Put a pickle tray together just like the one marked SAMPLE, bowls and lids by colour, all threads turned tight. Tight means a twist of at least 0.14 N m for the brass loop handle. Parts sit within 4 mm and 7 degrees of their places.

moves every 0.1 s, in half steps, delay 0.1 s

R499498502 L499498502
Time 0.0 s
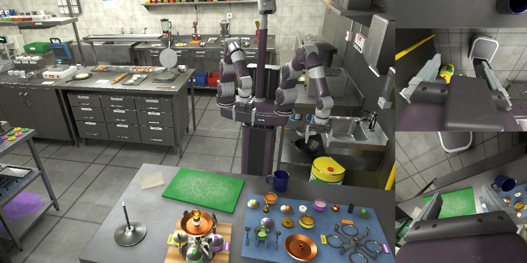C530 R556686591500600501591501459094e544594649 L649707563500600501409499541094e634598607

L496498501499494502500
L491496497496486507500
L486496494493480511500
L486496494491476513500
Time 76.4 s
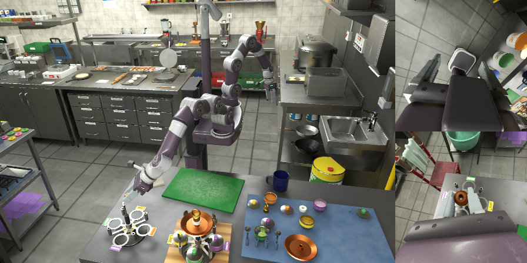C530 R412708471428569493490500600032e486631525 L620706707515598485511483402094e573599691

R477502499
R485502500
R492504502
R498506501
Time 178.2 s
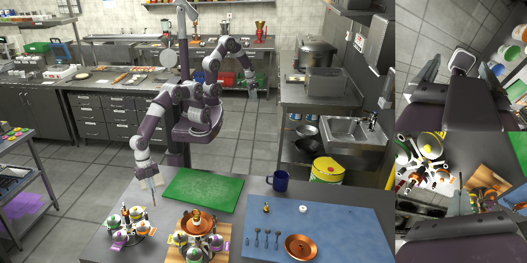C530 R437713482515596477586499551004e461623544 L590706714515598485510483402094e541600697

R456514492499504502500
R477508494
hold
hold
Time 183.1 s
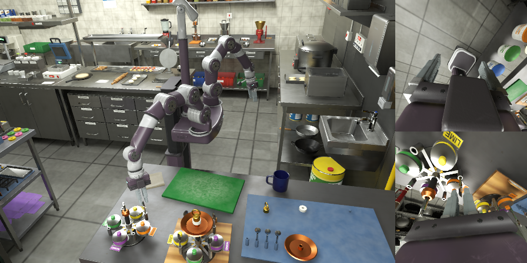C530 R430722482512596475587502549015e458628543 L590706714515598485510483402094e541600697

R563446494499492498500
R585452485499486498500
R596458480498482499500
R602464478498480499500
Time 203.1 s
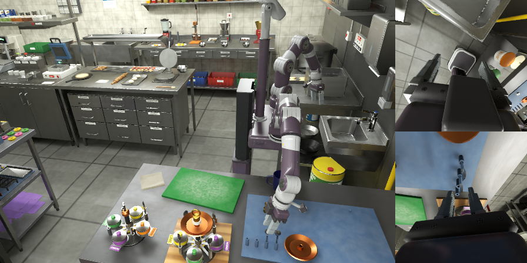C530 R561734445473596498510501400033e587636500 L696706690515598485511483402094e647600673

R498516501
R501510502
R501506502
R501502502
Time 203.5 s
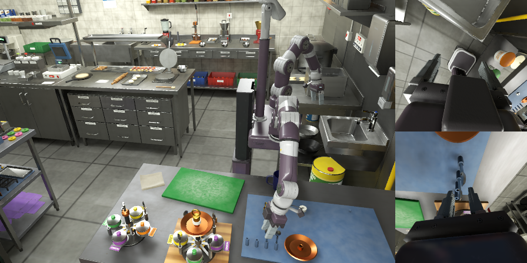C530 R561738445473596498510500400033e586639499 L696706690515598485511483402094e647600673

R500500500
hold
hold
R501498502498500501466
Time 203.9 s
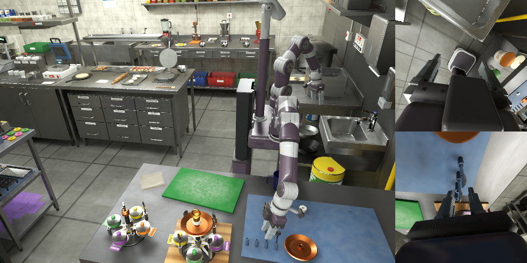C530 R560738444473596498510500400033e586639499 L696706690515598485511483402094e647600673

hold
hold
hold
hold
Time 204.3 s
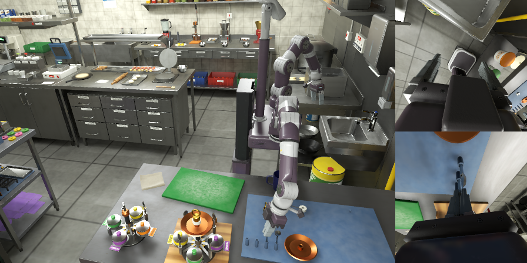C530 R561738444473596497510500400005e586639499 L696706690515598485511483402094e647600673

hold
R499484502
R499470502
R501454502
R499440502
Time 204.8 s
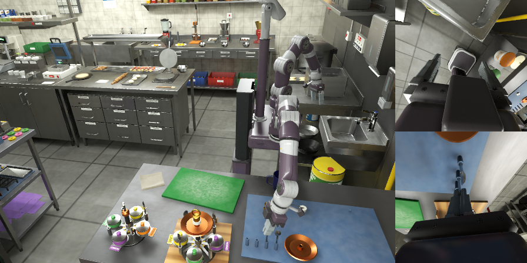C530 R560735445473596497510499400005e587635501 L696706690515598485511483402094e647600673

R486422508502494499500
R471410515502488499500
R456404521501484502500
R445406527501480502500
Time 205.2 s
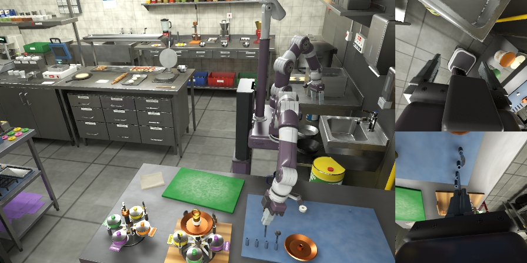C530 R556718446473596495516499401005e585623508 L696706690515598485511484402094e647600673

R440410530502478499500
R436412530502478499500
R437416527501482502500
R445426525501486502500
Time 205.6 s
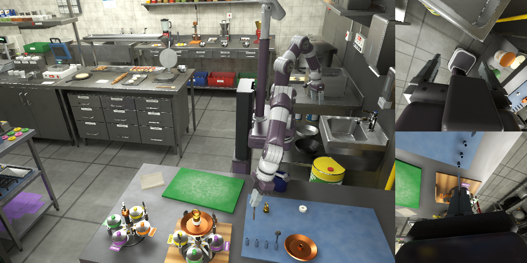C530 R543699452475596491532499405005e580613517 L695706690515598485511483402094e647600673

R458440519501490502500
R471456515500494500500
R486476508
hold
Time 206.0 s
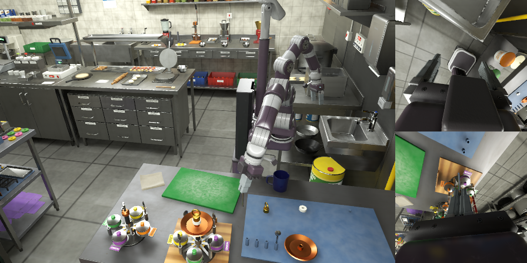C530 R535687456475596489538499407005e578610521 L695706690515598485511483402094e647600673

hold
hold
R501498502
hold
B498500500
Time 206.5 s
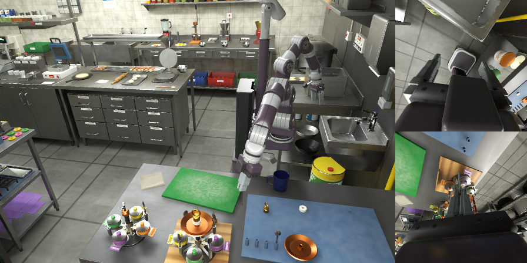C530 R535687456475596489538499407005e578610521 L695706690515598485511483402094e647600673

B493500500
B485500500
B476500500
B468500501
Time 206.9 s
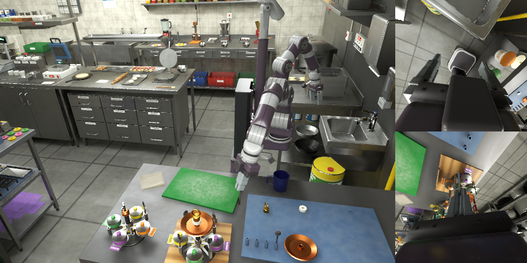C530 R530687457474596489538500407005e572610522 L691707691515598485511484402094e641600674

B461500501
B455500501
B449500501
B444500501
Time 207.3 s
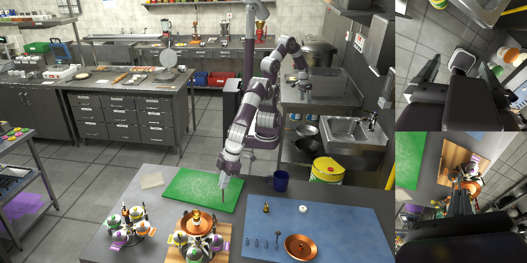C530 R512687461475596489538499408005e554610527 L671706696515598485511483402094e622600679

B438500501
B435500501
B433500500
B431500500
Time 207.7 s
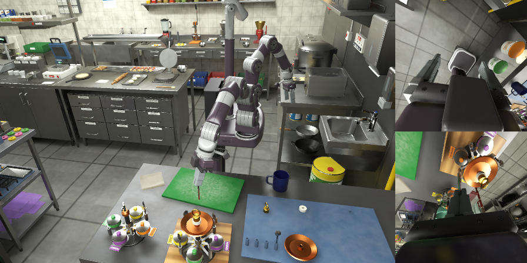C530 R485687467475596489538499408005e527610533 L644706702515598485511483402094e595600685

B431500501
B430500502
B431500501
B435500501
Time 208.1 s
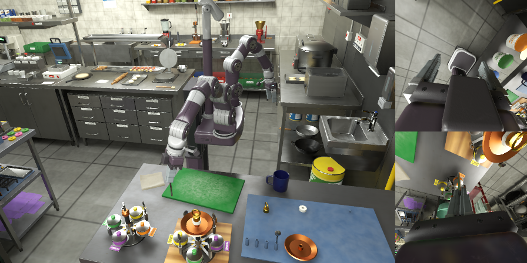C530 R456687474475596489539499408005e499610539 L614706709515598485512483402094e565600692

B438500501
B441500501
B446501500
B453501500
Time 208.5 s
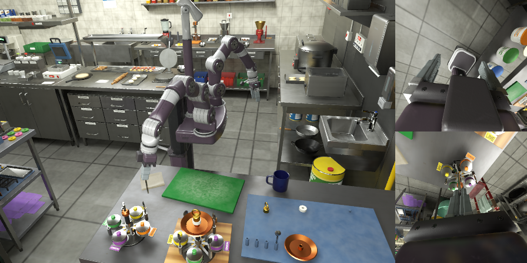C530 R431687479475596489539499408005e474610545 L589706715516598485512483402094e540600697

B460500501
R508498500501500502500 B466500501
R506498500 B473500500
R504498501 B481500500
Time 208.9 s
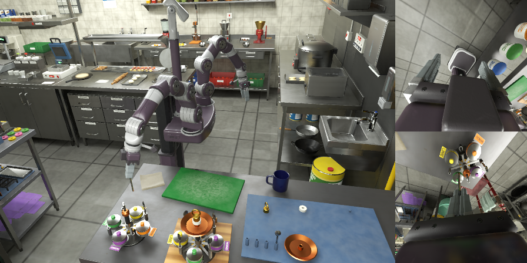C530 R416687482475596489539500408005e459610548 L574706719516598485512483402094e526600701

B490500500
hold
hold
hold
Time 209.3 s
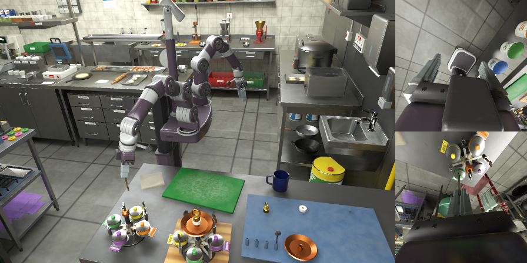C530 R414687483475596489539500408005e457610549 L572706719515598485512483402094e523600702

hold
hold
hold
hold
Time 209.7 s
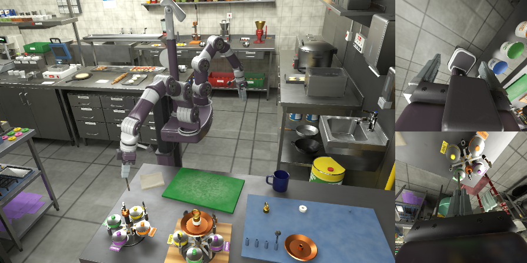C530 R414687483475596489539500408005e457610549 L572706719515598485512483402094e523600701

hold
R495514504
R481534508500498500500
R469560514500492500500
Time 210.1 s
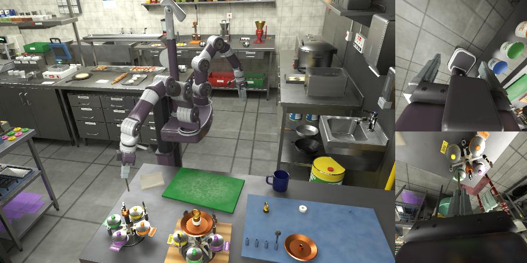C530 R412691484475596489539500408005e456611548 L572706719515598485512483402094e523600701

R459578516500488500500
R455588518499488502500
R457586517499488502500
R465568515
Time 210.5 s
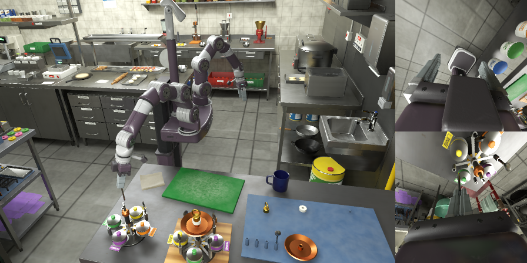C530 R403709487476596487547500412005e449618546 L572706719515598485512483402094e523600701

R474550512498496501500
R487524506
R497506503501498502500
hold
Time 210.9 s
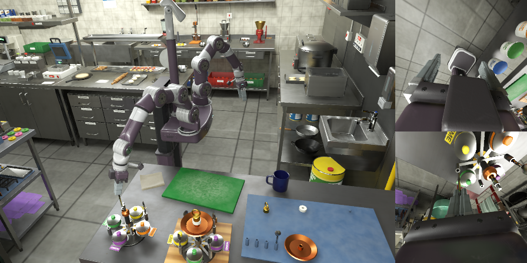C530 R400716488476596486549500413005e446622545 L572706719515598485512483402094e523600701

hold
hold
hold
R502504501498500499500
R503508503
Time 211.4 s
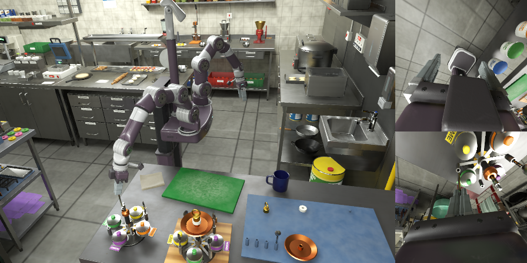C530 R400716488476596486549500413005e445622545 L572706719515598485512483402094e523600701

R503508503498500499500
R502506501
R501510502
R501512502
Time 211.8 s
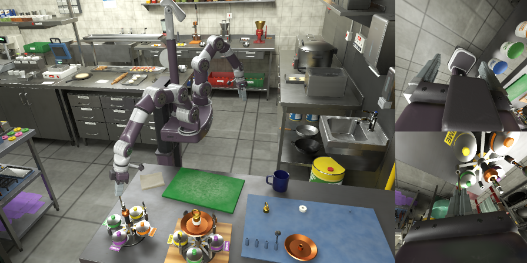C530 R400719489477596485549498413005e445623545 L572706719515598485512483402094e523600701

R501512502
R502510501
hold
hold
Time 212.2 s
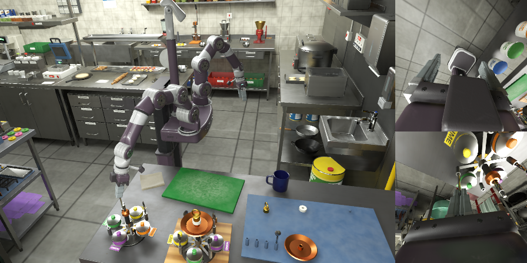C530 R400721489477596485549499413005e445624544 L572706719515598485512483402094e523600701

R500498500
hold
R500500500
R502514499
R502528501
R502530501
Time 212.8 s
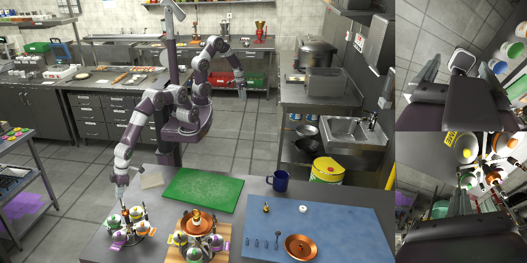C530 R400723489477596485549499413005e444626543 L572706719515598485512483402094e523600701

R500526500
R500516500
R502510501
R502506501
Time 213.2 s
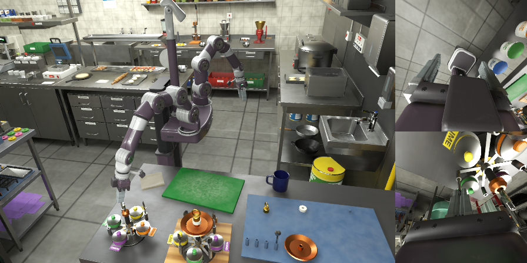C530 R400728489477596485549499413005e443629542 L572706719515598485512483402094e523600701

R502504501500500500511
hold
hold
R500498500
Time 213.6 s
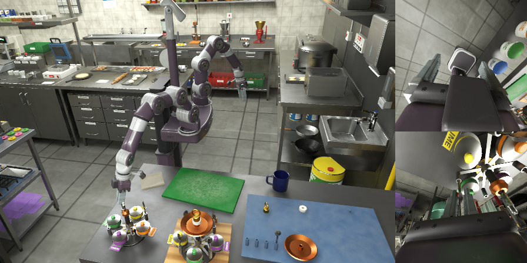C530 R400730489477596485549499413016e443629542 L572706719515598485512483402094e523600701

hold
hold
R503488503
R508474506
R514462506
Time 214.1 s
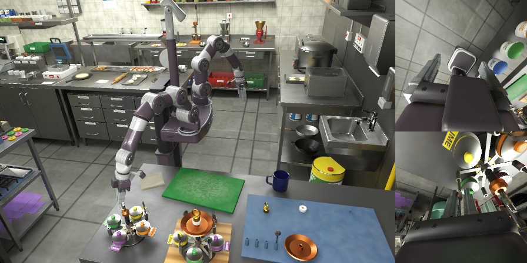C530 R400727489477596485549499413016e444627542 L572706719515598485512483402094e523600701

R522454504
R543452496500502500500
R567458486499506502500
R585466477499508504500
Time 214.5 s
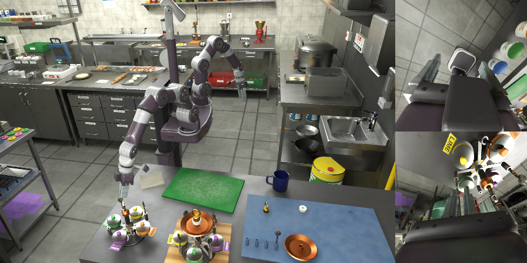C530 R409718488475596485547498412016e451620545 L572706719515598485512483402094e523600701

R593472470499508504500
R595476468497510505500
R596480465497512505500
R596482465497512505500
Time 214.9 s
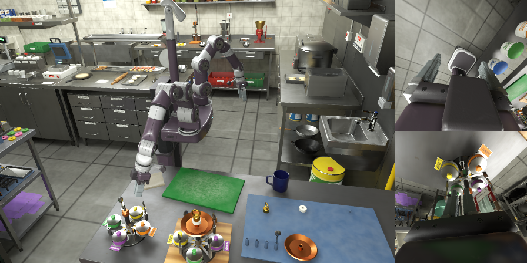C530 R429712480470594486541499409016e463618543 L572706719515598485512483402094e523600701

R594484466497510505500
R587484470499506502500
R576486473499502502500
R559488480
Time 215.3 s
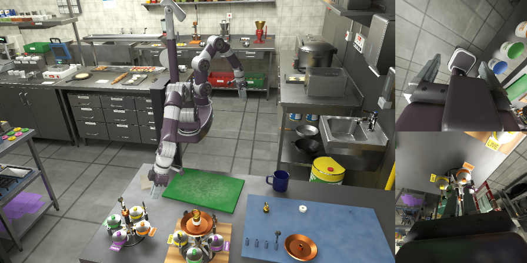C530 R447709473465593486536500407016e473618540 L572706719515598485512483402094e523600701

R542490485
R521494494500502500500
hold
R499498502
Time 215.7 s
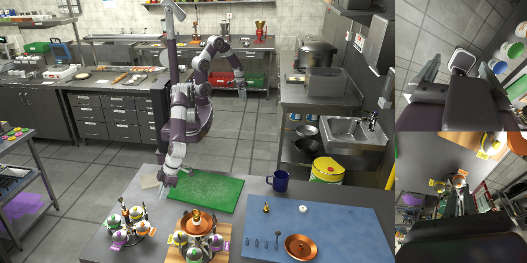C530 R453708471464592486535500406016e476619539 L572706719515598485512483402094e523600701

hold
hold
hold
B502500500
B509500500
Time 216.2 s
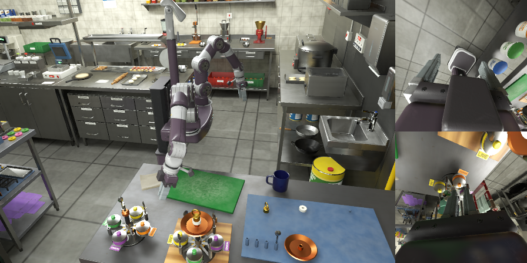C530 R453708471465593486535499406016e476619539 L572706719515598485512483402094e523600701

B519500499
B529500499
B539500499
B548500499
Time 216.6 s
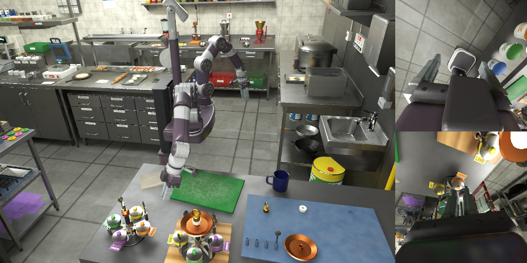C530 R461708470465593486535499406016e487619536 L581706717516598485512483402094e535600699

R504498501 B555500499
B559500499
B564500498
B567499498
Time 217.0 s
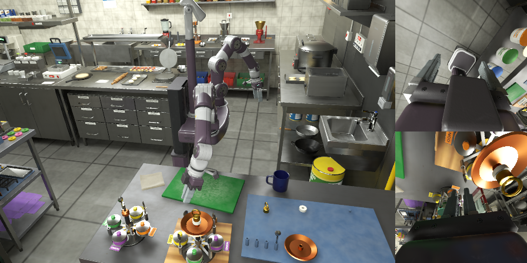C530 R485708464465593486535499406016e511619531 L605706712515598485512483402094e560600693

B569499498
B568500498
B566500498
B562500499
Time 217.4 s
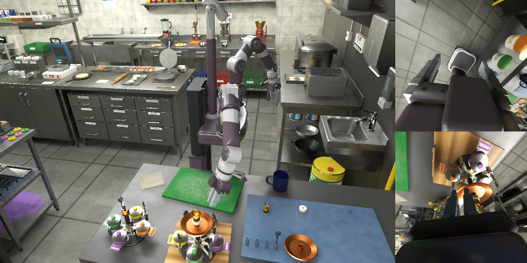C530 R513708457464593487534500406016e539619524 L635706704515598485511483402094e589600686

B558500499
B551500499
B543500499
B535500499
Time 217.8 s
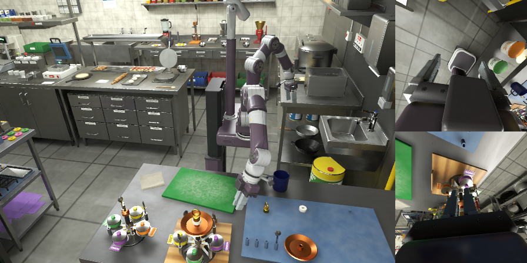C530 R536708452464592487534500406016e561619519 L658707698515598485511483402094e611600681

B525500499
B515500500
hold
hold
